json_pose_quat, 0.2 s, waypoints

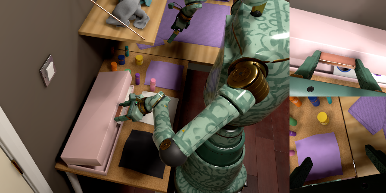R 358 -329 204, 42 0 -91, 1 -100 0, 110. L 500 181 125, 82 1 -57, 1 -100 0, 70. Base. Camera 246 886 1113, 13 -63 -76, -98 -22 2
{"right": {"position": [0.358, -0.329, 0.204], "rotation": [0.001, 0.977, 0.003, 0.213], "gripper": 0.110}, "left": {"position": [0.500, 0.181, 0.125], "rotation": [0.004, -0.885, -0.002, -0.466], "gripper": 0.070}, "base": [0.000, 0.000, 0.000]}

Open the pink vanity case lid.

{"right": {"position": [0.358, -0.328, 0.204], "rotation": [0.000, 0.977, 0.003, 0.212]}, "left": {"position": [0.500, 0.181, 0.124], "rotation": [0.005, -0.884, -0.001, -0.468], "gripper": 0.066}}
